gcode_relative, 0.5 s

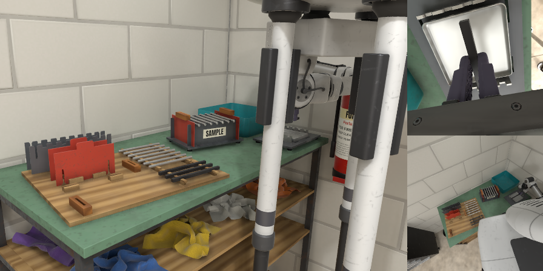R 608 -362 102, 0 0 -100, -94 -34 0, 9. Base. Camera -523 687 413, 85 -46 -26, -47 -88 2

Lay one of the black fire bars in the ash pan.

G91 G1 X-16.1 Y-27.0 Z-28.6 A0.0 B0.0 C0.3 S0.2
